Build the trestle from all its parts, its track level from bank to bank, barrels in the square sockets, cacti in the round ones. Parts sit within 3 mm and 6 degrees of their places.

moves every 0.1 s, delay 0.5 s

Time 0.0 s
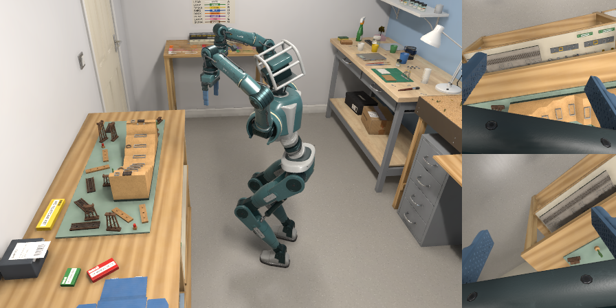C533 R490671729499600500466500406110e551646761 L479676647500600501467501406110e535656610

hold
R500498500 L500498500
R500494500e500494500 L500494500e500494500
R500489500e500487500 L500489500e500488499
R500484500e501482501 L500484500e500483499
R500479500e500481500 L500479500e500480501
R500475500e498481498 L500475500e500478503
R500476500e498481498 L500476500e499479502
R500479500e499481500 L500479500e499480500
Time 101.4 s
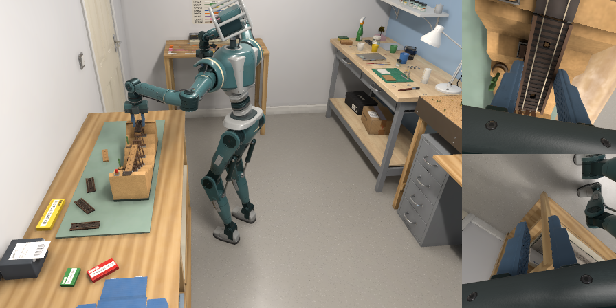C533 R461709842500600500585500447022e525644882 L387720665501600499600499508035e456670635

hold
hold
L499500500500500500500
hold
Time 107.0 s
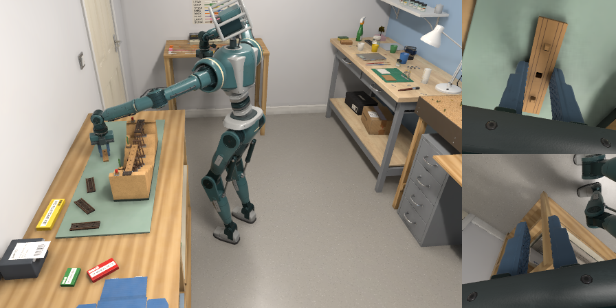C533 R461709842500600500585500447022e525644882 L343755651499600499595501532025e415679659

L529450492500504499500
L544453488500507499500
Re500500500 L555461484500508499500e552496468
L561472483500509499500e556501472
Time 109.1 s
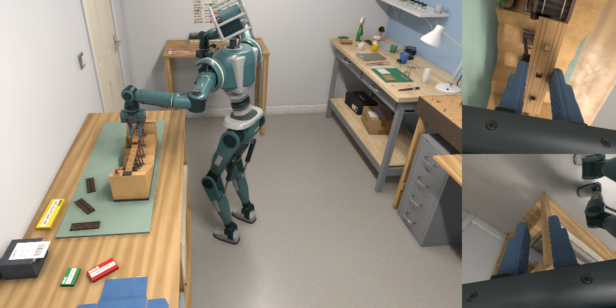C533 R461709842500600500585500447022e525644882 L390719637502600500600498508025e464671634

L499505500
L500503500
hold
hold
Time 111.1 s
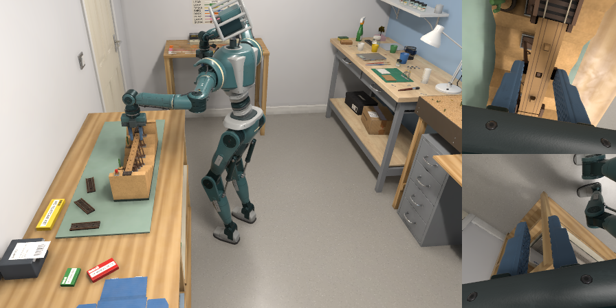C533 R461709842500600500585500447022e525644882 L390723637501600500600499508034e465671633

L478494533500495500500e474502503
L472499543500494500500e465502507
L467500548500493500500e460500511
L466500550501492500500
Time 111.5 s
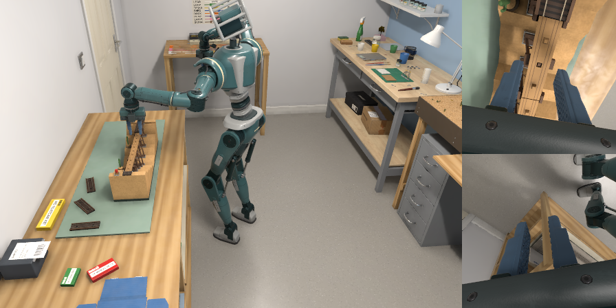C533 R461709842500600500585500447022e525644882 L389715639501600500600499508040e464670634

L466500551501492500500
L467500551500492501500
L467501550500492501500
L467500550501492500500
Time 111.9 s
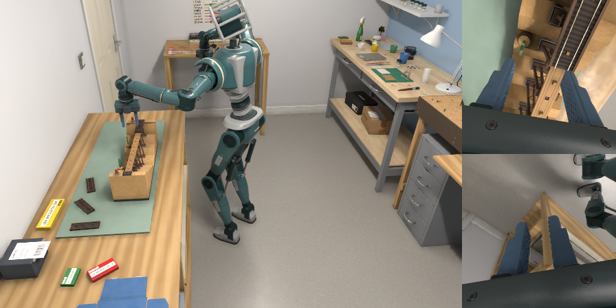C533 R461709842500600500585500447022e525644882 L379712654501600499599499517052e452670636

L466500550501492500500
L466500550500493501500
Re500500500 L467500550500493501500e464497540
L467500549500492501500e467495544
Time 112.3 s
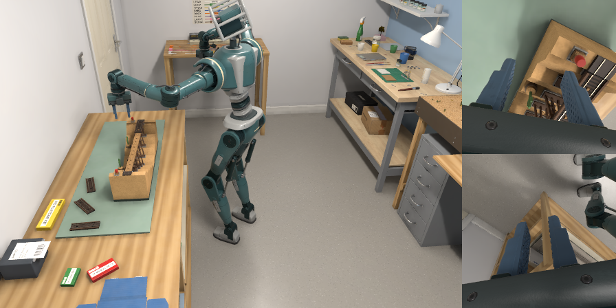C533 R461709842500600500585500447022e525644882 L364713677501600499596499529052e433669644

L468500547500492501500
L473501541500494500500
L480500530501496501500
L487501519501497501500
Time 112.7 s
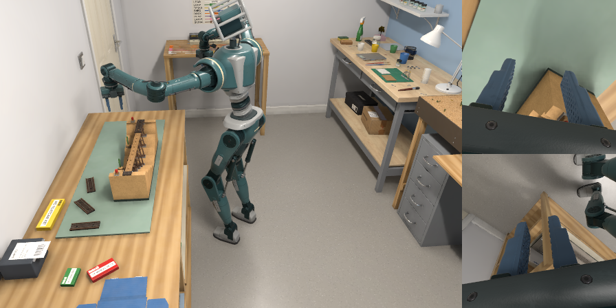C533 R461709842500600500585500447022e525644882 L351713697501600499592499539052e414670659

L493505508
L497506502
L499504499
hold
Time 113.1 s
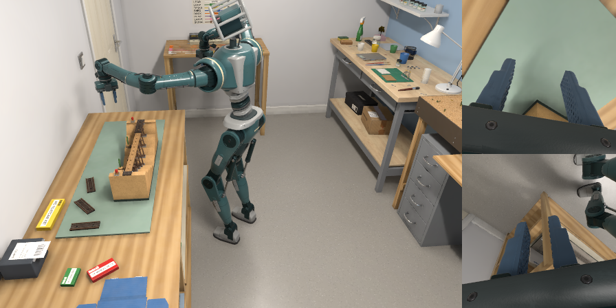C533 R461709843500600500585500447022e525644882 L336713719501600499587499550052e401668680

hold
hold
hold
B498502500
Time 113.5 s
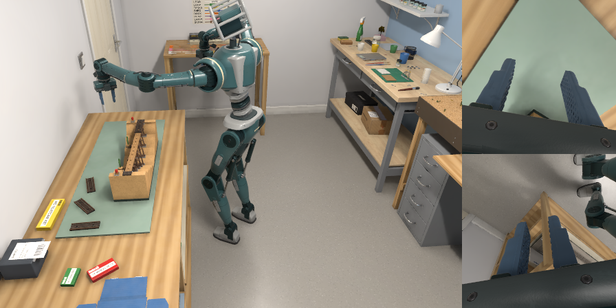C533 R461709842500600500585500447022e525644882 L334715723500600500586500552052e399668686

B496505499
B494508498
B492510498
B489513498
B487515498
B485518497
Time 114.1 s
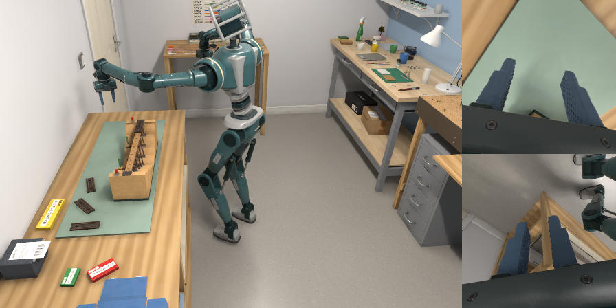C533 R461709842500600500585500447022e525644881 L334715722500600500586500551052e399669685

B483520496
B481522496
B479524496
B478527495
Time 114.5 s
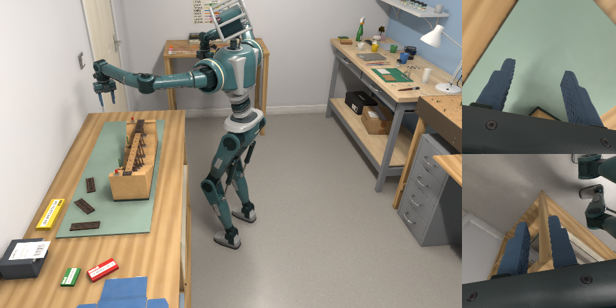C533 R463709837500600500585500447022e526644876 L334715718500600500586500551052e399669680

B477529495
L500500500 B475530495
B473532494
B472533494
